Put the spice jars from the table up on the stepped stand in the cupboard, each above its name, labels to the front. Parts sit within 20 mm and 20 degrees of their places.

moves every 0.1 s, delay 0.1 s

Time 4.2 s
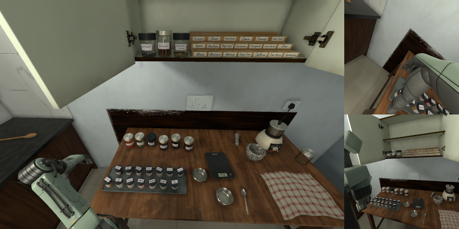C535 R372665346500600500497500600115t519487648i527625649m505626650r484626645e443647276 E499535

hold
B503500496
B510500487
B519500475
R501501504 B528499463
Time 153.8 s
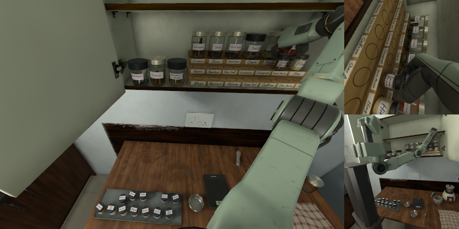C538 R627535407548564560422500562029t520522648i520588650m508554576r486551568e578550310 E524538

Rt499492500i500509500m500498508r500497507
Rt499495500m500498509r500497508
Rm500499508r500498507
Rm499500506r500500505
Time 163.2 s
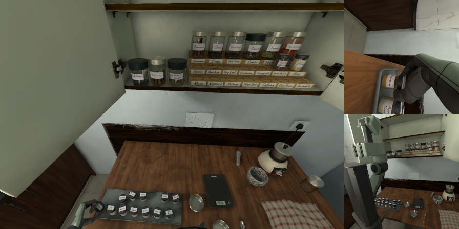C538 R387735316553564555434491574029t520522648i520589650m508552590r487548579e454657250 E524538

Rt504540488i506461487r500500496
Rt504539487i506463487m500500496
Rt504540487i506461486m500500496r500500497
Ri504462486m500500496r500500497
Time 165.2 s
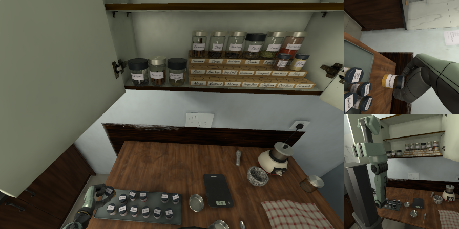C538 R410698327547564560427491567025t520525648i520585649m508554575r487552567e486669247 E524538

R545475516501497500500
R545475516501497500500
R545475516501496499500
R545475515501496499500t501527493i504475493
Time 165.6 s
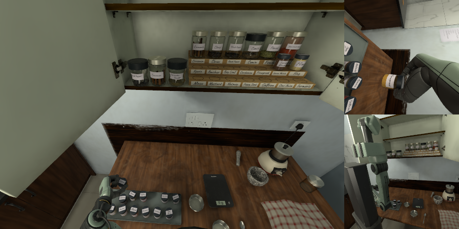C538 R430687334543565563423491563025t520525648i520585650m508554575r487552567e502671243 E524538

R545475515501497500500t501526494i504476494
R544476516501497500500
R543476516500496499500
R542476516500496499500t502524494i503477494
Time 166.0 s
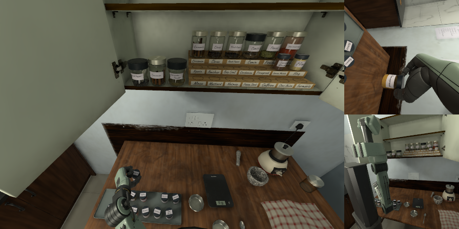C538 R449677341539565565419491558025t519525649i520585650m508554575r487552567e511671236 E524538

R540477515501497500500
R538478515501498500500i503478494
R537479515500498499500
R537479515500497499500
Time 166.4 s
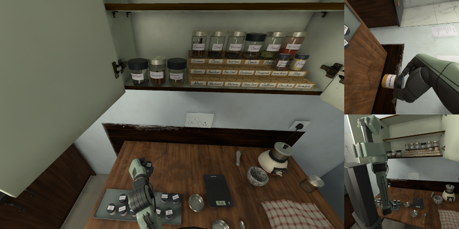C538 R467666348536565567416491553025t519525648i520585650m508554575r487552567e511671231 E524538

R537478515501497499500t502525494i503476494
R537478515500498500500
R538477514500498500500
R538476514500498500500
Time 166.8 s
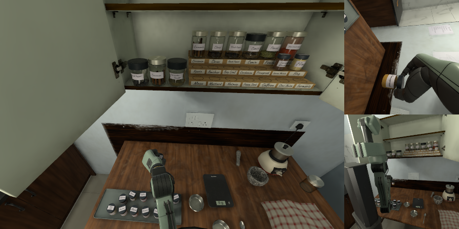C538 R483657355532564569413491549025t519525649i520585650m508554575r487552567e507671235 E524538

R539474514500498500500
R540472514499498499500t502524494i504478494
R541470512499498499500
R541468510500499500500
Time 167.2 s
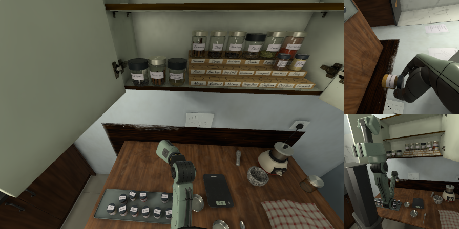C538 R500645361530564571411491545025t519525648i520586650m508554575r487552567e506671250 E524538

R541466507500499500500t502525494i503477494
R539464505t502526493i503475493
R538464505500500499500
R538463504
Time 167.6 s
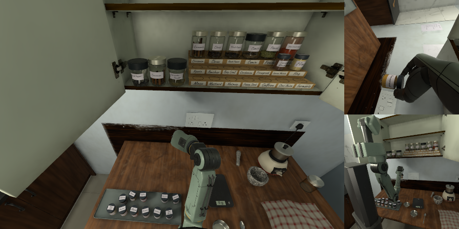C538 R518630364528564572410491543025t519525648i520585650m508554575r487552567e515667269 E524538

R538463503500500500500
R538463503
R538462503500500500500
R537461502501499500500
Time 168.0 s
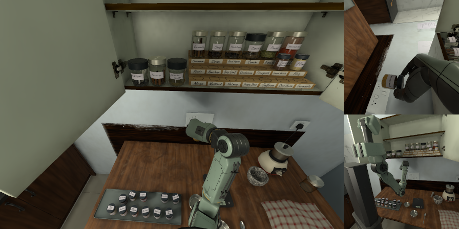C538 R535613365528564572410491543025t519525648i520585650m508554575r487552567e531657286 E524538

R537462501
R537461501502500501500
R536460501502500501500
R535461500502500501500
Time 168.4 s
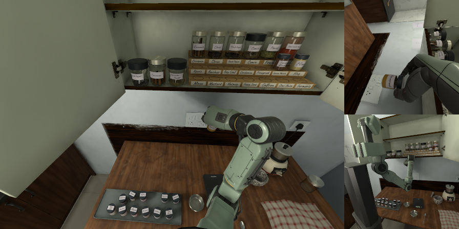C538 R551596366526562574410489541025t519525648i520585650m508554575r487552567e549644295 E524538

R534460499502499501500i503476494
R533459498502499500500
R532458498502500500500
R531457498
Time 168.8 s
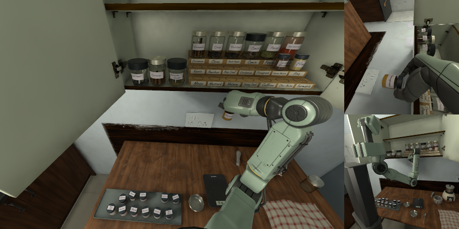C538 R566578365524561575409487540025t519526648i520586650m508554575r487552567e565629299 E524538

R529456498501500500500t502524494i503477494
R527458499501500500500
R524461501
R519468503
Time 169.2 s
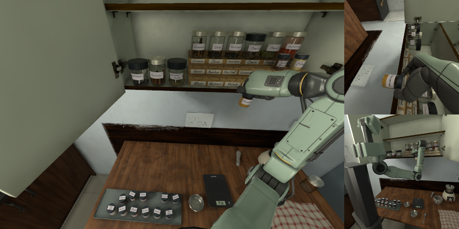C538 R579559365523561576409486539025t519526648i520586650m508554575r487552567e578610299 E524538

R514475503
R507486502t502523495i503478495
R502496501
hold
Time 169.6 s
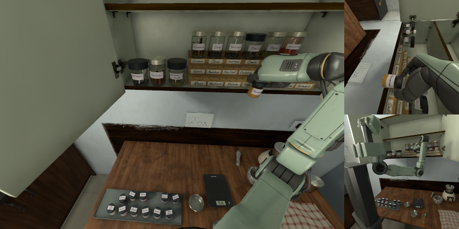C538 R584551366523560576409486539025t519526648i520586650m508554575r487552567e583599300 E524538

hold
R505491504t502522495i503480495
R511481508t502521495
R516474514499500499500
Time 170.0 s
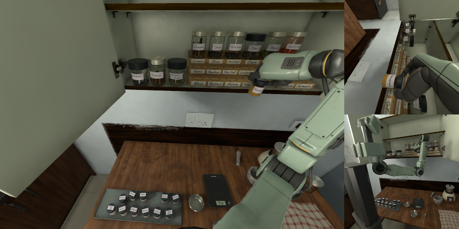C538 R586548367524560576409486539025t519525649i520586650m508554575r487552567e583598300 E524538

R520472520498500498500
R521473528
R521476534499501499500t502522495i503479495
R522480538500501498500
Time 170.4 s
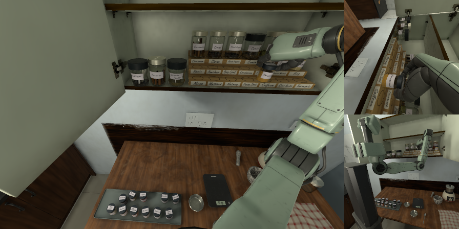C538 R594537377524562575409488539025t519525649i520586650m508554575r487552567e585582304 E524538

R521484540
R519490539
R516494536
R513497531500501499500
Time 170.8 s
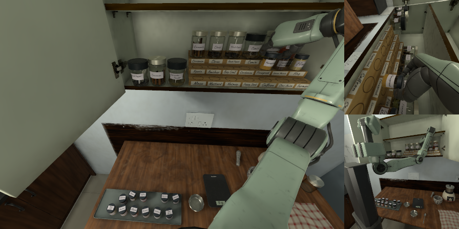C538 R603531394525562574409489539025t520525649i520586650m508554575r487552567e582566309 E524538

R510500526
R507504522499501499500
R505508517498500499500
R504511511
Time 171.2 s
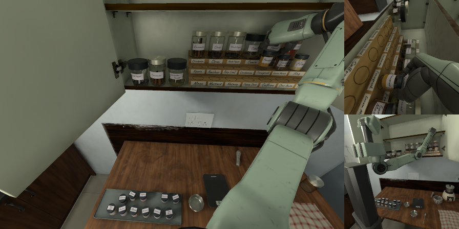C538 R607532405525564573409491540025t520525649i520586650m508554575r487552567e578555311 E524538

R502512505
R501508502
hold
hold
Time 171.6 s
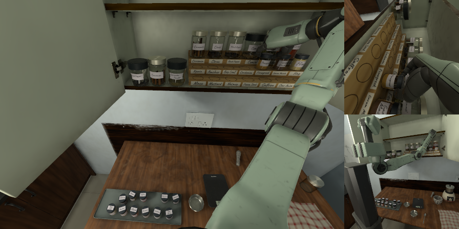C538 R608536407525564573409491540025t520525649i520586650m508554575r487552567e577555312 E524538

hold
Rt501511498i502489498
Rt500501500i500499500
Rt500499500i500501500
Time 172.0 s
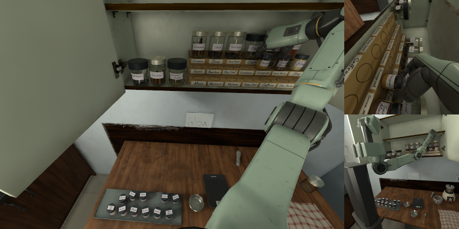C538 R608536408526564573409491540026t519525649i520586650m508554575r487552567e578555312 E524538

hold
Rt500499500i500501500
hold
Rt500495500i500504500m500500501r500500501
Rt500493500i500508500m500499506r500498505
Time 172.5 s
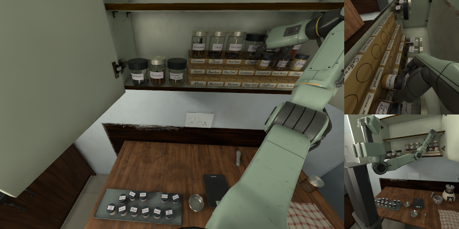C538 R608536408526564573409491540029t519523649i519588650m508554575r487552567e578555312 E524538

Rt500495500i500507500m500499507r500499506
Ri500503500m500500507r500499506
Rm500500507r500499506
Rm500499506r500498505
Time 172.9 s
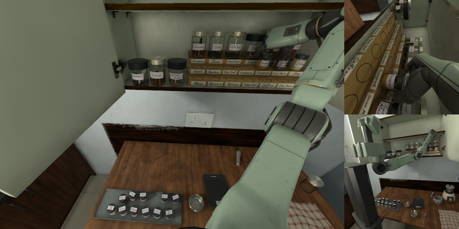C538 R608536408526564573409491540038t519517649i519595650m508553583r487550574e578555312 E524538

Rm500499505r500498504
hold
hold
R497500492r500500501
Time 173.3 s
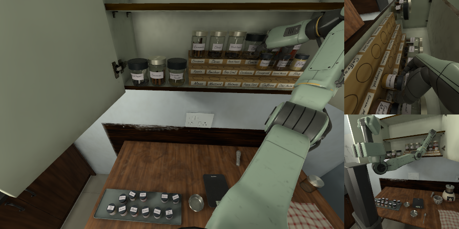C538 R608536408526564573409491540037t519517649i519595650m508552589r487548579e578555312 E524538

R493501484
R489504477
R486506472500501501500
R484510470
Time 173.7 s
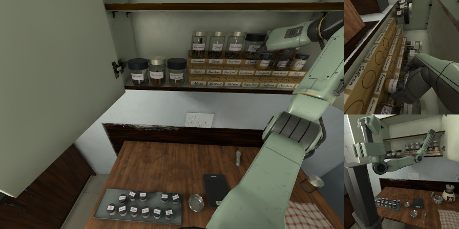C538 R604537400526563573409491540037t519517649i519595650m508552589r487548580e579563311 E524538

R483513470500501501500
R482516470500502502500
R481520469501502502500
R480523468501502502500
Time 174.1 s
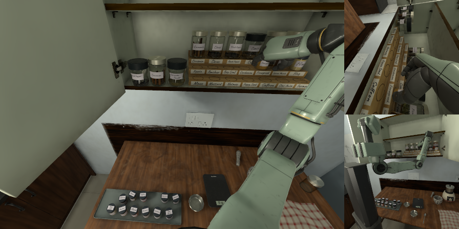C538 R597543387528563573410489543037t519517649i519595650m508552589r487548580e581580309 E524538

R478527467500503502500
R476531468500503503500
R476535472500503502500
R477538478500503502500
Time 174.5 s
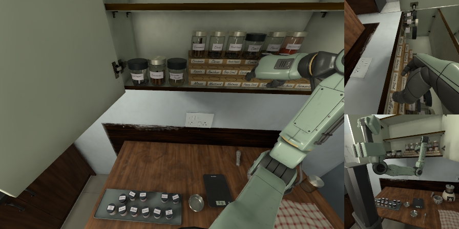C538 R587555373530562572413486547037t519517649i519595650m508552589r487548580e580599304 E524538

R477541484500504501500
R476543488500505501500
R475545491499505501500
R474547494498506500500
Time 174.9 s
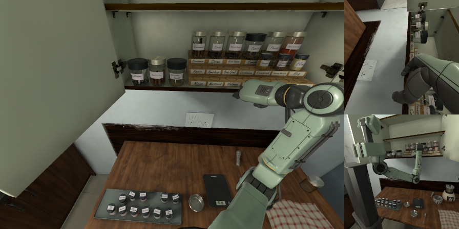C538 R577573365534562571417485554037t519517649i519595650m508552589r487548580e573619299 E524538

R474547496498506500500
R473547497498506500500
R473547498497507499500
R473547499497507499500
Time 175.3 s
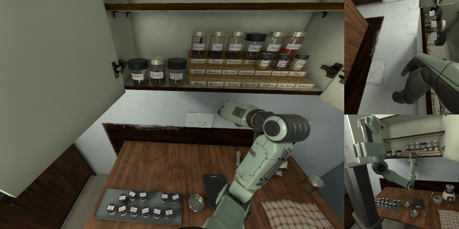C538 R566594363541563565423487562037t519517649i519595650m508552589r487548580e557639295 E524538

R472546499497507499500
R472546498497507499500
R471546498497507499500
R471546499497507499500
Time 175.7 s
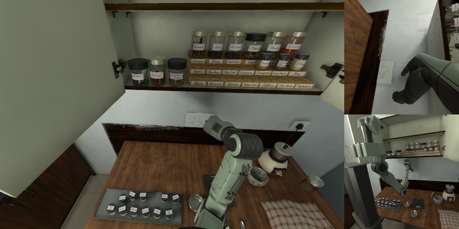C538 R554615362549565558430491571037t519517649i519595650m508552589r487548580e537655286 E524538

R471546498497508499500
R470546497498508499500
R469544495498508499500
R468542492498508499500
